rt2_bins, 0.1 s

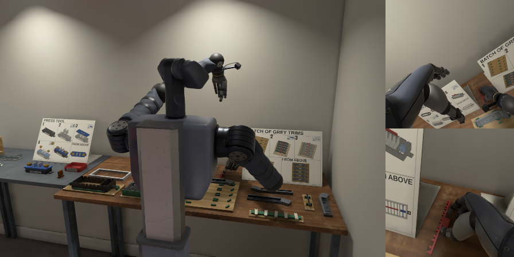R 662 -91 28, 4 50 -87, 100 -8 0, 23, tips 15 21 125, 15 73 126, 7 44 74, -10 40 66, -21 39 60. L 614 -82 465, 0 0 -100, -100 0 0, 96, tips 15 12 123, 21 -106 124, 4 -106 125, -13 -107 122, -28 -104 102. Base. Camera -929 -317 705, 94 24 -25, 25 -97 -2

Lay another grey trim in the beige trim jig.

0 128 129 128 107 130 129 196 128 128 128 128 128 128 128 128 128 128 128 128 128 128 128 128 128 128 128 128 128 0 128 128 128 128 128 128 128 128 128 128 128 128 128 128 128 128 128 128
